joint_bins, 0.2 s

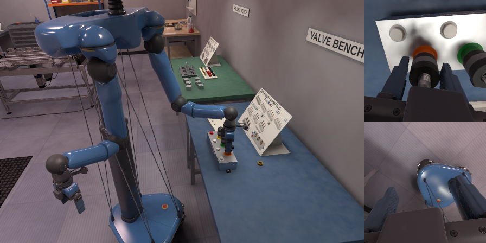R joints 97 -7 120 0 -113 0, 43 -513 152, 0 0 -100, -99 12 0, 94. L joints -7 17 83 0 -100 -157, 539 162 107, 0 0 -100, -28 96 0, 52. Torso joints 845. Base. Camera 761 -950 959, -35 78 -52, 92 40 -3

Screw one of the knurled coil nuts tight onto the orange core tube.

128 128 128 128 128 128 255 128 129 141 128 113 128 140 128 128 128 128
